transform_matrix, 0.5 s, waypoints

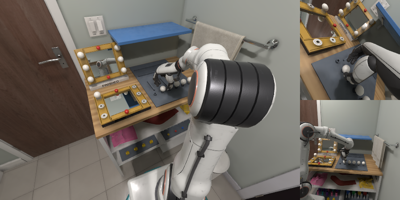R 594 -168 79, 15 -7 -99, 83 55 9, 47, tips 21 32 176, 33 101 178, 9 100 177, -14 57 94, -30 55 84. Base. Head -20 45. Camera 18 128 584, 67 -24 -71, -34 -94 0
matrix: -0.533 0.832 0.154 0.594 0.834 0.547 -0.068 -0.168 -0.141 0.092 -0.986 0.079; gripper: 0.047; thumb: 0.021 0.032 0.176; index: 0.033 0.101 0.178; middle: 0.009 0.100 0.177; ring: -0.014 0.057 0.094; little: -0.030 0.055 0.084
base: 0.000 0.000 0.000
head: -0.342 0.784

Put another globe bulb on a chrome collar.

matrix: -0.529 0.835 0.149 0.597 0.837 0.543 -0.070 -0.170 -0.139 0.088 -0.986 0.057; gripper: 0.046; thumb: 0.020 0.033 0.177
head: -0.341 0.784
